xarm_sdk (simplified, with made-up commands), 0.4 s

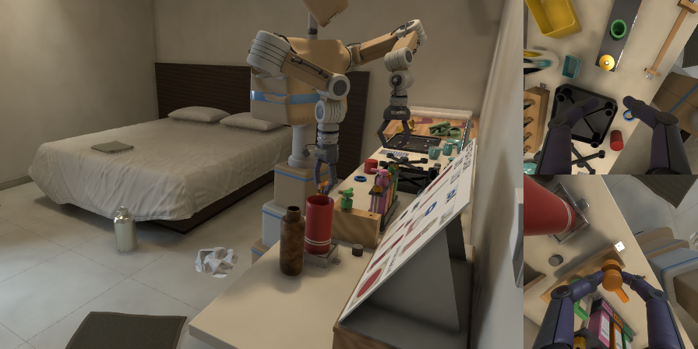R 324 -346 145, -2 1 -100, -91 41 2, 19, tips 0 -16 145, 0 19 147. L 357 67 213, 0 0 -100, -82 -57 0, 35, tips 0 26 146, 0 -26 146. Base. Camera 858 -1225 544, -63 70 -33, 74 67 1
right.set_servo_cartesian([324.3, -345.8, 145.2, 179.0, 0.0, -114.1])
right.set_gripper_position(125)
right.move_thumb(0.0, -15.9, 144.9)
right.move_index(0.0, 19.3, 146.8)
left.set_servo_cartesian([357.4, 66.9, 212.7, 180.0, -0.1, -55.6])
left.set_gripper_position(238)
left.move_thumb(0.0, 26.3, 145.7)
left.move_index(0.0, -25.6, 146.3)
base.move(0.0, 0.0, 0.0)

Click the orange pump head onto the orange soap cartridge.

right.set_servo_cartesian([326.0, -344.9, 233.8, 179.8, 0.0, -112.6])
right.set_gripper_position(24)
right.move_thumb(0.0, 12.1, 129.0)
right.move_index(0.0, -25.0, 118.7)
left.set_servo_cartesian([321.3, 116.8, 212.9, 179.7, 0.5, -55.6])
left.set_gripper_position(237)
left.move_thumb(0.0, 26.4, 145.5)
left.move_index(0.0, -25.5, 146.4)
base.move(0.1, 0.1, 0.0)
